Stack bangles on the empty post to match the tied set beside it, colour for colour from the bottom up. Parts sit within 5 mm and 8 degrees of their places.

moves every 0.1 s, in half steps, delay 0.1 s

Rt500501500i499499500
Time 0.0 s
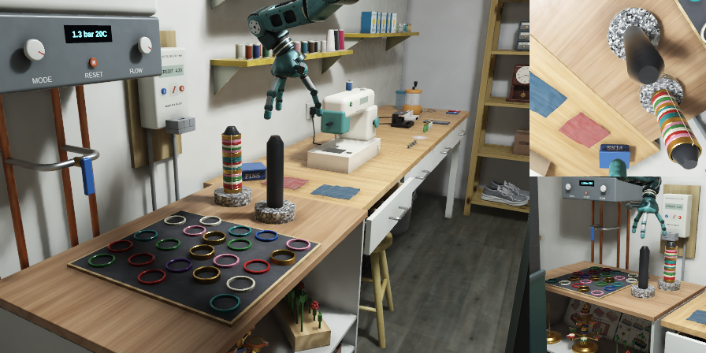C517 R518554576500600500402500521148t500416653i573542653m427542653e544476535

Rt500503499i495497501
Ri484491505
Rt500504500i484491505
Rt500505501i484491504
Ri484491502
Ri484491501
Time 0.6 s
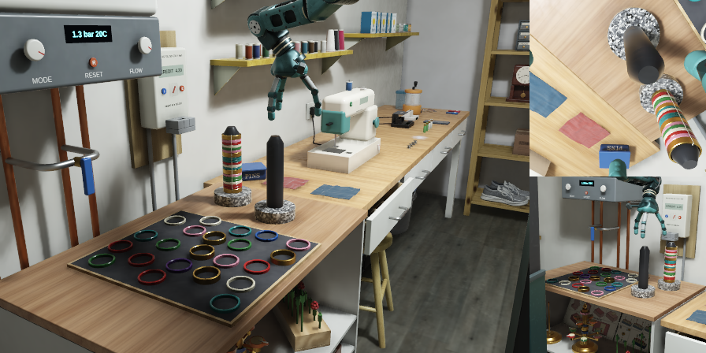C517 R518554576500600500402500521136t500421652i557533657m427542653e544476535

Rt500501500i484491501
Ri484491499
Ri484491499
Ri484491498
Ri485491496
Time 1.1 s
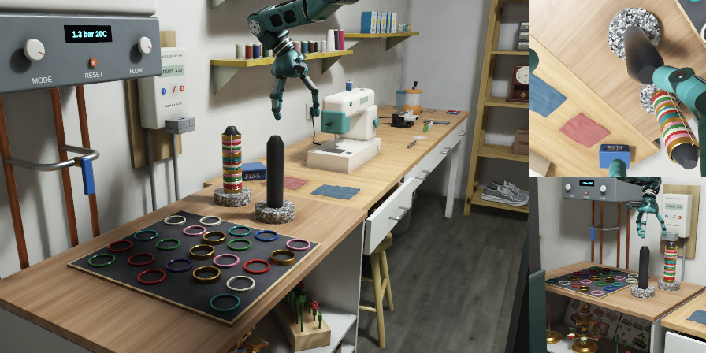C517 R518554576500600500402500521116t500424653i534520658m427542653e544476535

Ri485491496
Rt500499500i485491495
Ri486492494 B505500500
Rt500498500i486492493 B518500500
Rt500498500i487492492 B532500500
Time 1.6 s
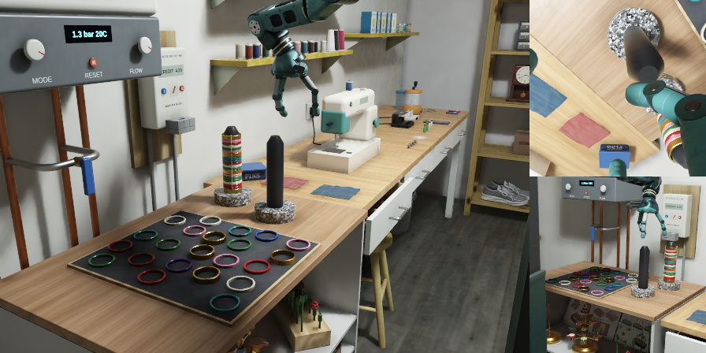C517 R518554576500600500402500521102t500423653i514508653m427542653e544476535

Rt500498500i490494494 B537500500
Rt500498500 B530500500
B515500500
hold
hold
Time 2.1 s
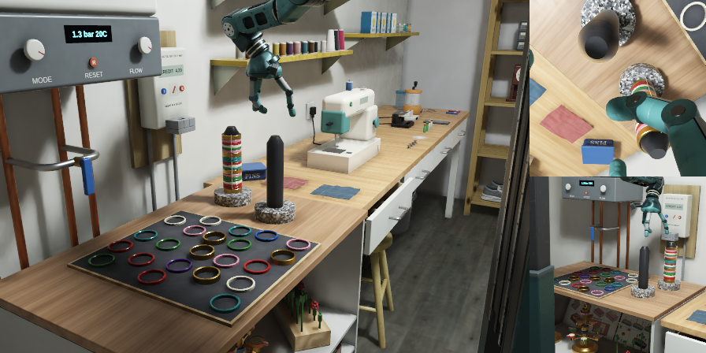C517 R500556580501600500402501521094t500420653i499499644m427542653e530476538

hold
hold
hold
hold
hold
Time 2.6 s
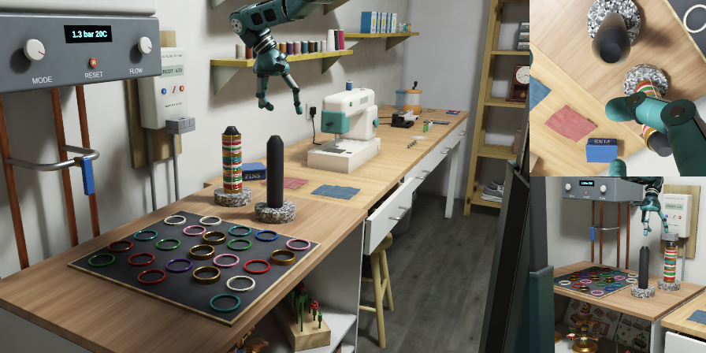C517 R504554579500600500402500522094t500419653i498499644m427542653e530476538

hold
hold
hold
R497502501500498500500
R488506504503496499500
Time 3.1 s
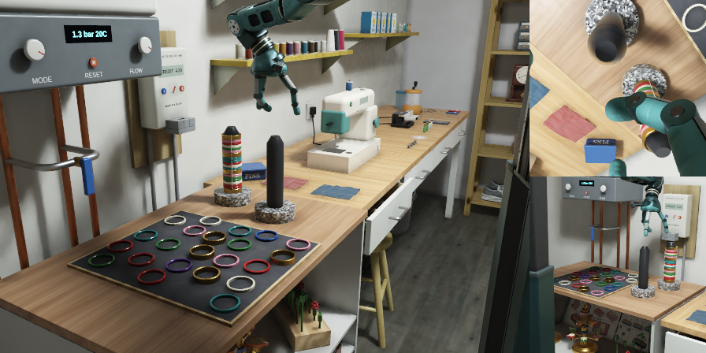C517 R504554579500600500402500521094t500419653i498499644m427542653e530476538

R485508510504490500500
R484506511508486502500
R486508512511482502500e493534489
R482508515512478500500e498552480
R479510515514474499500e495560478
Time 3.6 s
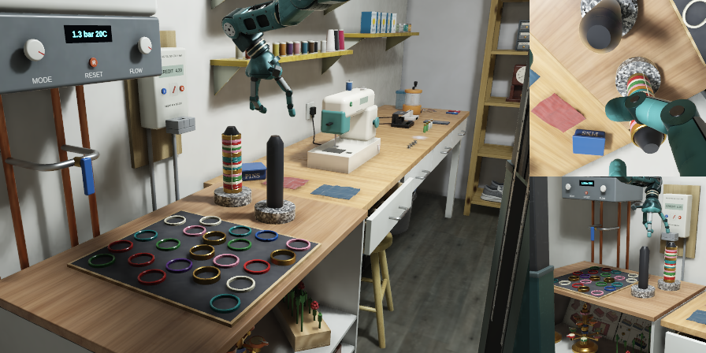C517 R500556582499600505401498511094t500419653i498499644m427542653e529481536

R475508515516472500500
R477506512517472499500
R484504507518472497500
R488498504519472495500
R496496500517472494500
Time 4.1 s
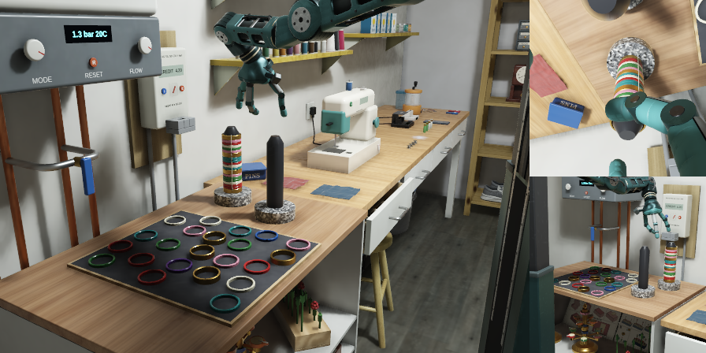C517 R494557585497598519401500486094t500419653i498499644m427542653e529498529

R499492495519474492500
R503490490519478492500
R507488488519480492500
R510486487516484493500
R513486487513488494500
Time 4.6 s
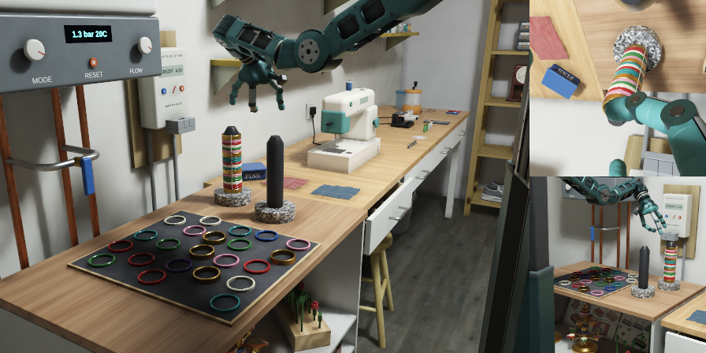C517 R495555584498594534407511464094t500420653i498499644m427542653e532514519

R514486488510490495500
R514490488509492493500
R510492492508494495500
R506496494
hold
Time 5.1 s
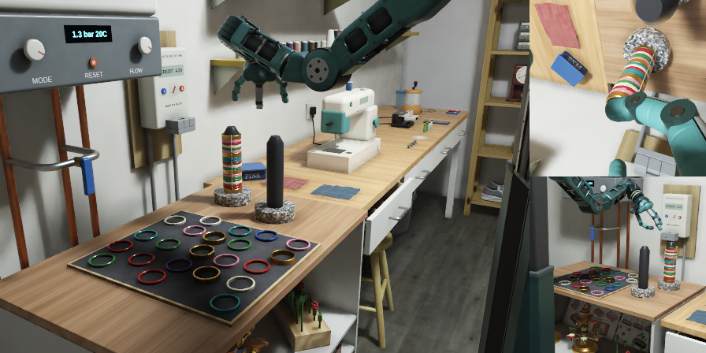C517 R498552581499590543411519458094t500420653i498499644m427542653e536522514

hold
hold
R493510477501494498500
R486520450501488498500
R479530422502482497500
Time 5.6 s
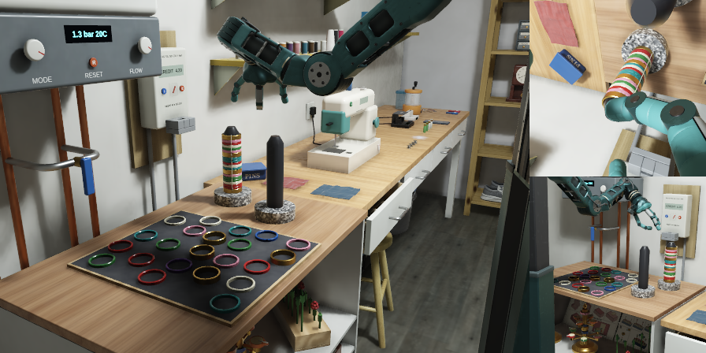C517 R497553578498590544413520455094t500419653i498499644m427542653e536524512

R476534408502480497500
R474536403502478497500
R474536403502476497500
R475536401499474497500
R477534402498474499500
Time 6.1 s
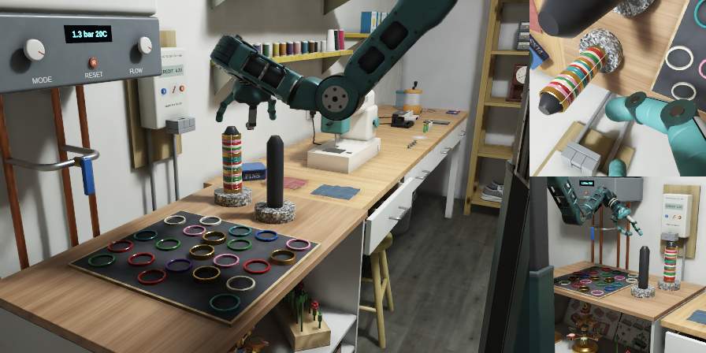C517 R491562553492589545425524439094t500420653i498499644m427542653e541534497

R480534402500472500500
R481534400500470500500
R481532400498470499500
R483532401497470501500
R485532400496470502500
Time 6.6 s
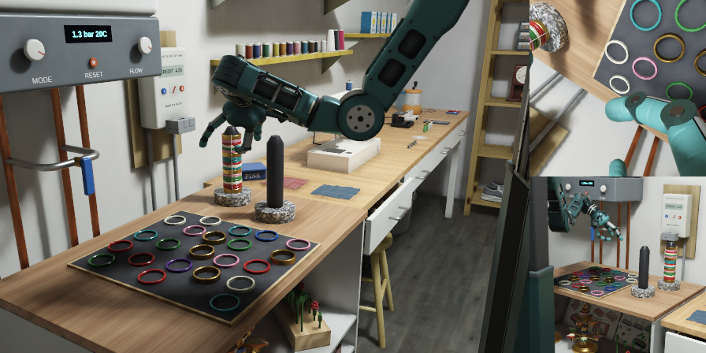C517 R485571526481589541444524421094t500419653i498499644m427542653e548541483

R488530399496468502500
R488528399495466504500
R490530401495466504500
R490528401492468505500
R491526399492468505500
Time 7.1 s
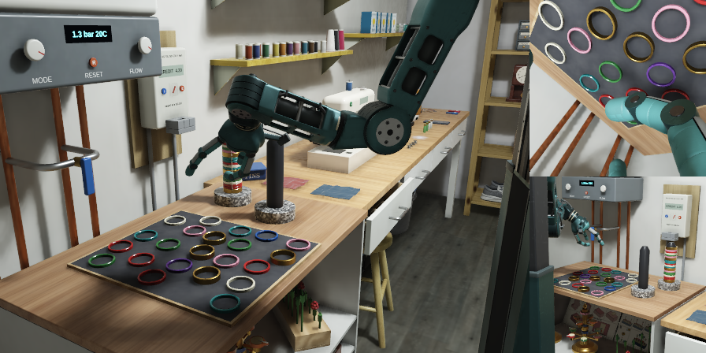C517 R481579498467590530470520407094t500420653i498499644m427542653e558546474

R491526399490466505500
R490524403490468505500
R494518417490474505500
R495514434491480504500
R498508464493488503500
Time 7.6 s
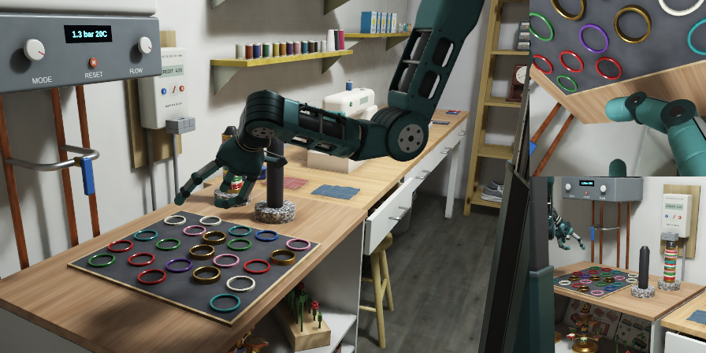C517 R479585473457589512495511401094t500420653i498499644m427542653e564548469

hold
R500500500
hold
hold
R500506500e498506499
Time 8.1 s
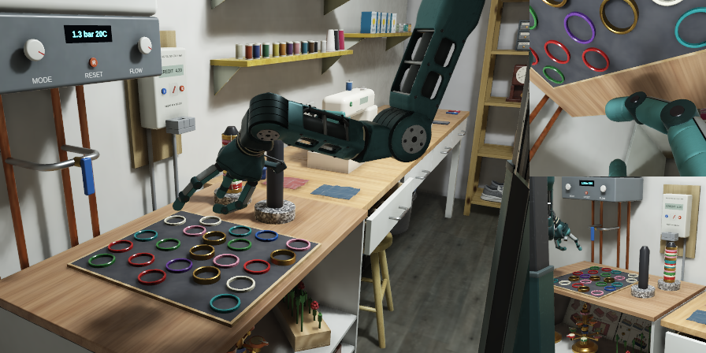C517 R478586470456589509499510400094t500420653i498499644m427542653e565548469

R500518500e498518499
R499532502e498532499
R499544502e500540500
R500552500e500542500
R500550500e500542500
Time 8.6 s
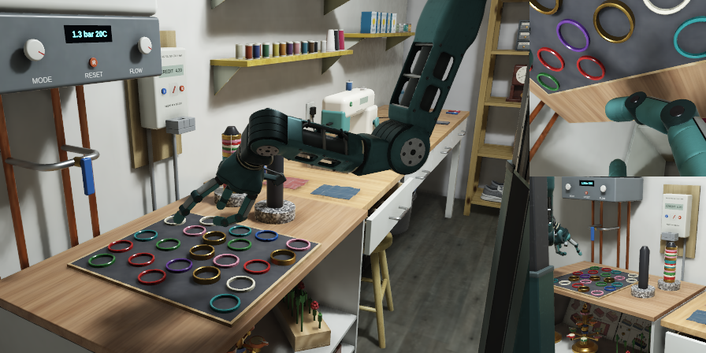C517 R478594470456589509499510400094t500420653i498499644m427542653e565554469

R500544500e500542500
R500540500e500542500
R500540500e500542500
R500540500e500542500
R500540500e500542500
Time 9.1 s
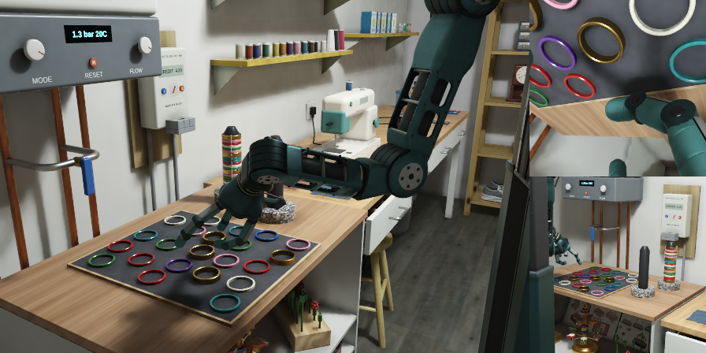C517 R478606470456589509499510400094t500420653i498499644m427542653e565565469

R500540500e500542500
R500540500e500542500
R500540500e500542500
R500542500e500542500
R500536500e498542499
